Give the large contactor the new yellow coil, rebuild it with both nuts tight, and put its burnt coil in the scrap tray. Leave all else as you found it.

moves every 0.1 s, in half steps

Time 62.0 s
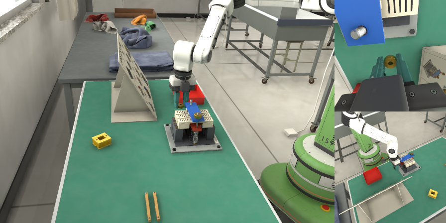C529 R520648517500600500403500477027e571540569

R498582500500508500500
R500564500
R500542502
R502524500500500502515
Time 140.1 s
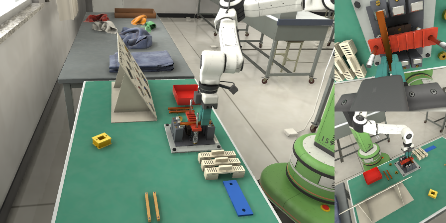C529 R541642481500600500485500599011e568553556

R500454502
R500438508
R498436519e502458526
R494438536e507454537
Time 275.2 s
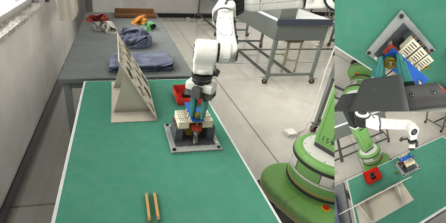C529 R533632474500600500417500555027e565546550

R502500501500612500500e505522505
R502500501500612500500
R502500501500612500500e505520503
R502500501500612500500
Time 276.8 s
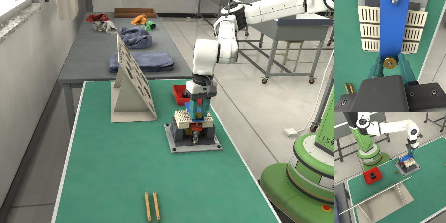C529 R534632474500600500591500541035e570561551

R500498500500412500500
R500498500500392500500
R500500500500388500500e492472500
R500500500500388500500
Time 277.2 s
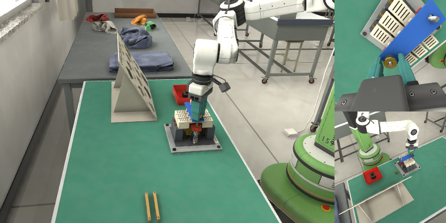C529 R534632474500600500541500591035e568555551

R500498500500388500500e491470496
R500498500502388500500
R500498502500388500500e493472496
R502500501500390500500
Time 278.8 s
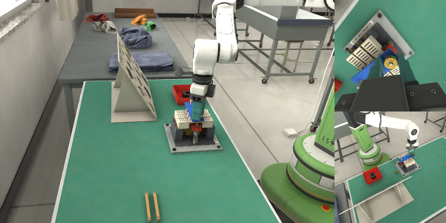C529 R534632474500600500473500404035e563538547

R500498500500388502500
R502500501500388500500e499488496
R500498500500388500500
R500500500500388500500e498486492
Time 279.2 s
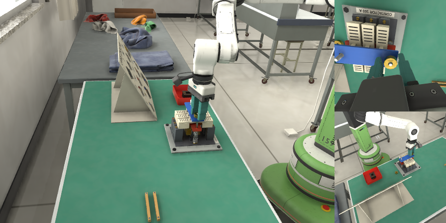C529 R534632474500600500553500415035e563535546

R500502502500396500500
R500498500500434500500
R500498500500476500500
hold
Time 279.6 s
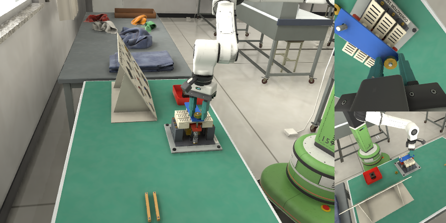C529 R534632474500600500587500451035e563534545

R500498500500500500465
hold
hold
hold
hold
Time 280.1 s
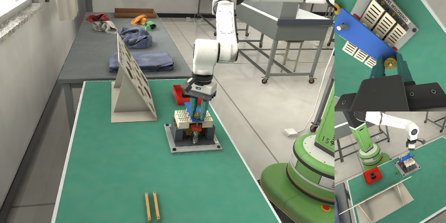C529 R533632474500600500587500451027e563534545

hold
hold
hold
R502500500500546500500
R502500500500592500500
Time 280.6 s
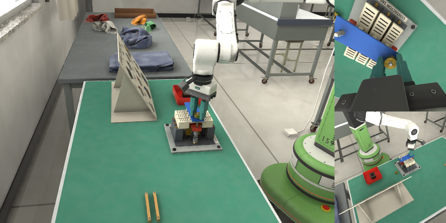C529 R533632474500600500574500433027e563535546

R500500500500610500500e501512506
R500500500500612500500
R500500500500612500500
R500500500500612500500e503510503
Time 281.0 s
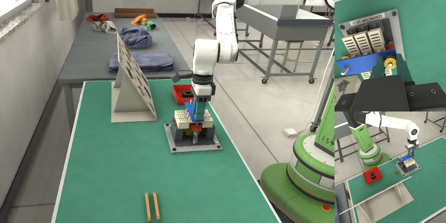C529 R534632474500600500501500400027e563538547

R500500500500612500500
R500500500500612500500
R500500502500612500500e504520507
R500500502500612500500
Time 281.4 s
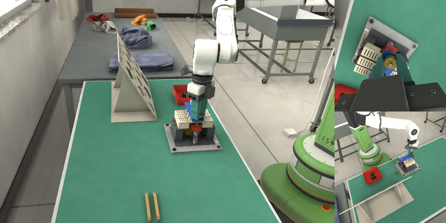C529 R534632474500600500428500431027e564541548

R500500502500612500500
R500500502500612500500e506518507
R500500502500612500500
R500500502500612500500e506520507
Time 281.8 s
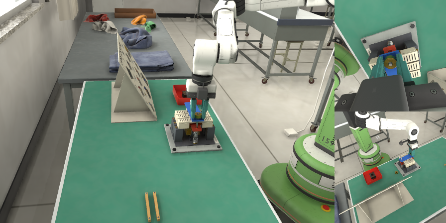C529 R533632474500600500400500506027e565546549

R502500501500612500500
R502500501500612500500e508524506
R502500501500612500500
R502500501500612500500e507524504
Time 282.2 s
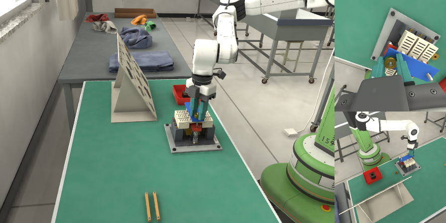C529 R533632474500600500437500578027e567551550

R502500501500612500500
R502500501500612500500e509528504
R502500501500612500500
R502500501500612500500e511530502
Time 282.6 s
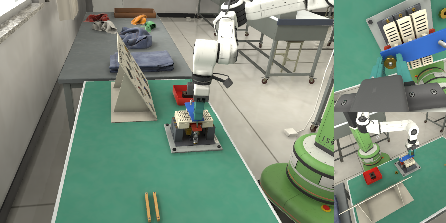C529 R533632474500600500514500599027e569557551

R502500501500612500500
R502500501500612500500e512532499
R502500500500612500500
R502500500500604500514e512530497
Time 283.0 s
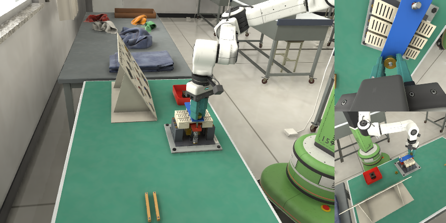C529 R533632474500600500582500557027e571564551

R502500500500566500508
R502500500500524500500
hold
R500500500500494500500
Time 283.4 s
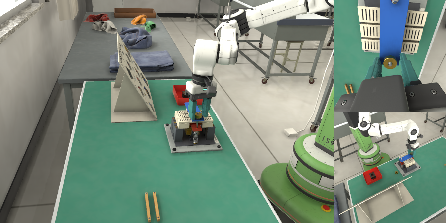C529 R534632474500600500592500540038e572567550

R500500500500458500500
R500498500500418500500e489472505
R500498500500398500500
R500498500500396500500e488466503
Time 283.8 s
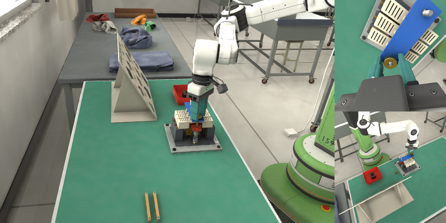C529 R533632474500600500554500584035e571562551

R502500500500396500500
R502498500500396500500e490468500
R500500500500394500500
R500498500500394500500e489470498
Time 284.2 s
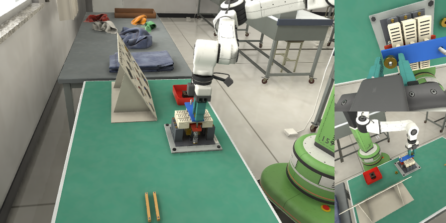C529 R534632474500600500480500598035e568556551

R500500502500396500500
R500498502500396500500e491472496
R500498500500396500500
R500498500502396500500
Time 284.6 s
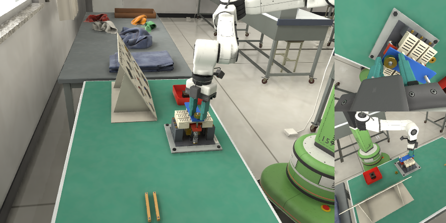C529 R534632474500600500417500556035e567550550

R500500500502396500500e492476494
R500498500500396500500
R502500500500396500500e493476496
R500500500500396500500
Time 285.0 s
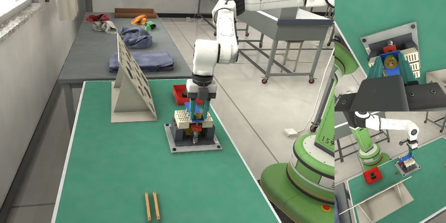C529 R534632474500600500401500483035e565545549

R500498500500394500500e494478493
R500498500500396500500
R500500500500396500500
R500500502500396500500e496480493
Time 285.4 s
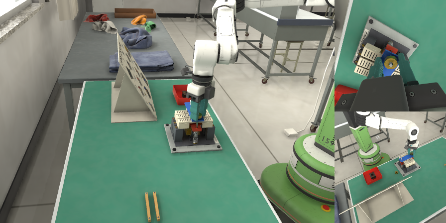C529 R534632474500600500441500419035e564542548

R500498500500394500500
R500498500500402500500
R500500500500438500500
R500498500
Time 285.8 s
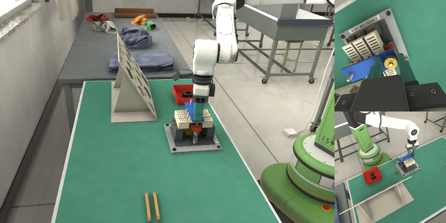C529 R533632474500600500493500400035e564539547

hold
R500500500500500500465
hold
hold
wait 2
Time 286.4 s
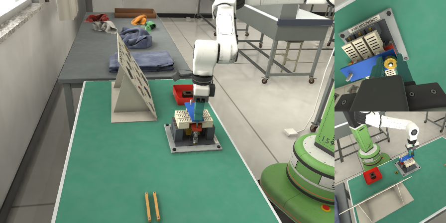C529 R533632474500600500494500400027e564539547

hold
hold
hold
R500498502500544500500e500500502
R500498502500586500500
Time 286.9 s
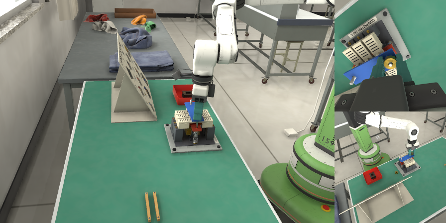C529 R533632474500600500473500404026e564539547

R500498502500602500500
R500498502500604500500e503514505
R500498502500606500500
R500498502500606500500e503516505
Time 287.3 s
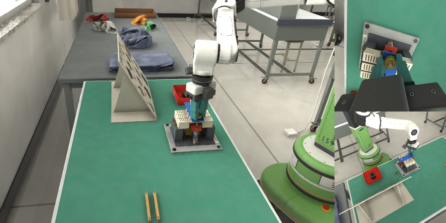C529 R533632474500600500414500449026e565542548

R500498502500606500500
R502498501500604500500e504518507
R502498501500604500500
R502498501500606500500e506520507
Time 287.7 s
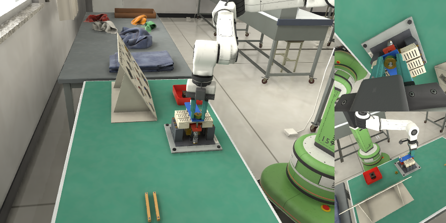C529 R533632474500600500403500523026e565547549

R502498501500606500500
R502498501500604500500e508522506
R502498501500604500500
R502498501500606500500e507522504
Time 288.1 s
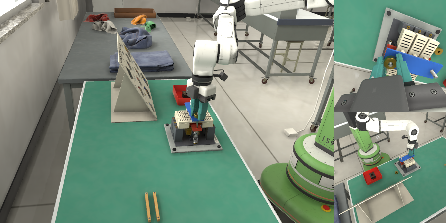C529 R533632474500600500447500585026e567552550

R502498501500606500500
R502498501500604500500
R502498501500604500500e509526504
R502498501500604500500
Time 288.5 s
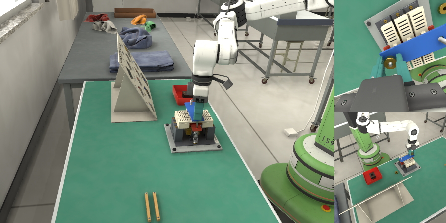C529 R533632474500600500521500598026e569557551

R502498501500604500500e511528502
R502498501500606500500
R502498500500606500500e512530499
R502498500500598500500
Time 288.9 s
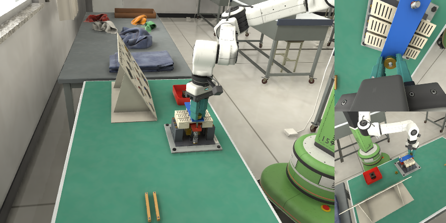C529 R533632474500600500583500556026e571564550

R502498500500562500500
hold
hold
R502498501500500500500
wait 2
R500498500500500500500
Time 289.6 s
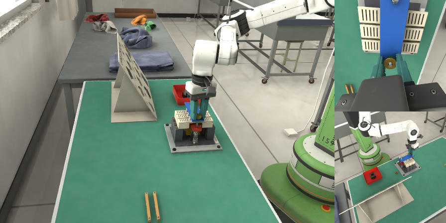C529 R533632474500600500592500539026e572567550

hold
hold
hold
R500498500500500500514
R500498500500500500512
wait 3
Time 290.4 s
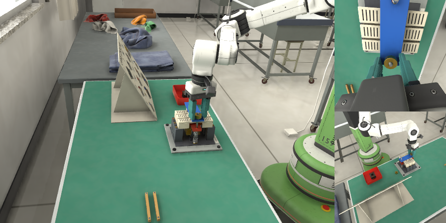C529 R533632474500600500592500539038e572567550

hold
hold
R500482502500496500500
R501460504500492500500
R497458513500476500500
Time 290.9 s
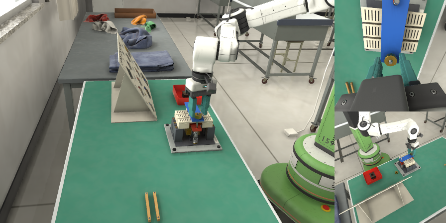C529 R533628474500600500591500542038e572565551

R494472526500456500500e496470526
R489486540500432500500e498466535
R487494548500412500500e501468539
R486500553500402500500e504470540
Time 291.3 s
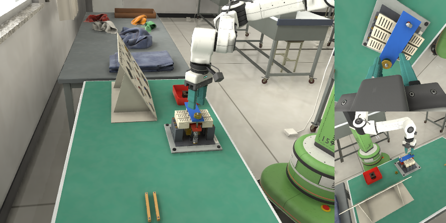C529 R531625482500600500562500578038e571559558

R484502555500400500500e505470538
R484502553500400500500e506470535
R484502553502400500500e506470534
R484502555502400500500e506472532
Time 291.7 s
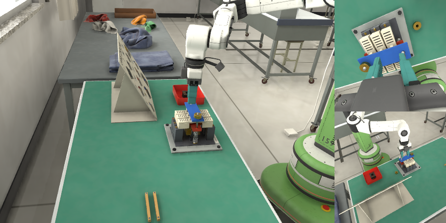C529 R528625493500600500493500600038e573552566

R484502555500400500500e507472531
R484500555500400500500
R484500553500400500500
R486510553502400500500e508480523
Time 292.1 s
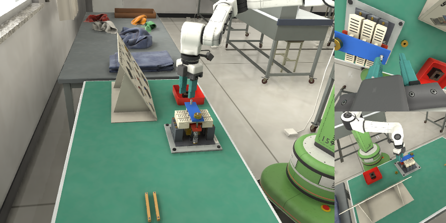C529 R525626505500600500428500569038e575547572

R484518553502402500500e507482519
R485538549500412500500e507500513
R487560540500424500500e508518506
R492576529500446500500e505534495
